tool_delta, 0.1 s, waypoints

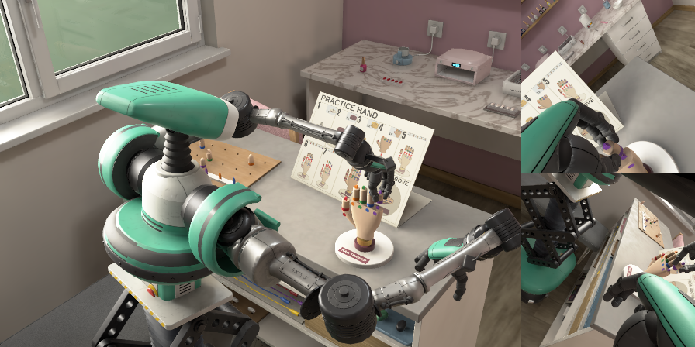R 337 861 914, 1 100 1, -70 0 71, 65, tips 15 7 124, 24 87 126, 7 87 125, -10 41 66, -21 39 60. L 263 841 1231, 1 100 1, -74 2 -67, 10, tips 15 -35 124, 24 -60 126, 6 -58 125, -11 -43 56, -22 -42 51. Base. Camera 1037, -3 52 85, 100 5 0

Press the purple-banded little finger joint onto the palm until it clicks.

R501500500499501499499t500500500i500500500m500500500r500500499l500501499 L499500503500500499490t502488496i498508497m500504498r500500500l501500501 B500500500
